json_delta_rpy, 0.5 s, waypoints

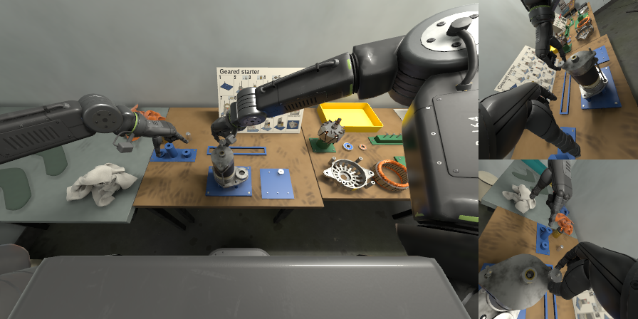R 478 58 205, -1 -2 -100, 56 83 -2, 11, tips 11 23 104, 13 56 105, 6 37 54, -8 35 49, -18 33 44. L 447 220 215, 0 0 -100, -57 82 0, 59, tips 13 9 104, 13 -87 104, 5 -37 62, -8 -34 55, -18 -33 50. Base. Head 0 56. Camera 124 3 627, 56 0 -83, 0 -100 0

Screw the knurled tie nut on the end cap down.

{"right": {"position": {"x": 1.8, "y": 0.4, "z": 0.5}, "rotation": {"roll": 0.2, "pitch": -0.5, "yaw": -58.3}, "grip": 0.00, "thumb": {"thumb_x": 3.8, "thumb_y": 13.2, "thumb_z": -3.6}, "index": {"index_x": 0.6, "index_y": -10.9, "index_z": -3.3}, "middle": {"middle_x": 0.0, "middle_y": 1.0, "middle_z": -1.0}, "ring": {"ring_x": -0.1, "ring_y": 0.3, "ring_z": -0.3}, "little": {"little_x": 0.0, "little_y": 1.0, "little_z": -1.0}}, "left": {"position": {"x": 0.1, "y": -1.1, "z": 0.4}, "rotation": {"roll": 0.1, "pitch": 0.0, "yaw": 0.0}, "grip": 0.72, "thumb": {"thumb_x": 0.0, "thumb_y": -0.1, "thumb_z": 0.4}, "index": {"index_x": 0.0, "index_y": -0.3, "index_z": 0.0}, "middle": {"middle_x": 0.0, "middle_y": 0.7, "middle_z": -0.6}, "ring": {"ring_x": 0.0, "ring_y": 0.0, "ring_z": 0.2}, "little": {"little_x": 0.1, "little_y": 0.0, "little_z": -0.3}}, "base": {"forward": 0.1, "left": 0.1, "turn_left": 0.0}, "head": {"pan": 0.0, "tilt": -0.1}}
